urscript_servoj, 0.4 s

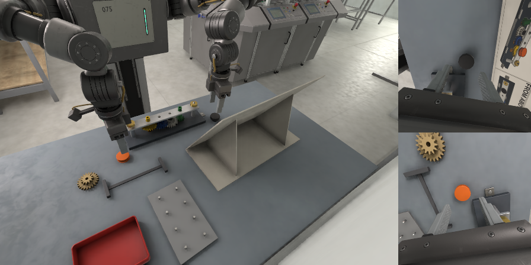R joints 111 21 -119 97 -67 17 75, 546 -188 923, -1 0 -100, -100 1 1, 59. L joints 114 23 -120 103 -65 17 66, 529 191 930, 0 0 -100, 98 -20 0, 59. Torso joints 681. Base. Camera 1010 -214 1401, -57 40 -71, 52 85 6
servoj([1.9434, 0.3729, -2.0771, 1.6982, -1.1676, 0.3027, 1.3075]) # right
rq_move(119) # right
servoj([1.9826, 0.3962, -2.0929, 1.7928, -1.1394, 0.2946, 1.1556]) # left
rq_move(118) # left
set_torso([0.681])
set_base([0.000, 0.000, 0.0000])

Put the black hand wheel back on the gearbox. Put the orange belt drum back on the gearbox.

servoj([1.9067, 0.3793, -2.0905, 1.6818, -1.1447, 0.2669, 1.2767]) # right
servoj([1.9246, 0.4101, -2.0838, 1.7730, -1.1444, 0.2464, 1.3325]) # left
set_base([0.000, 0.000, -0.0002])
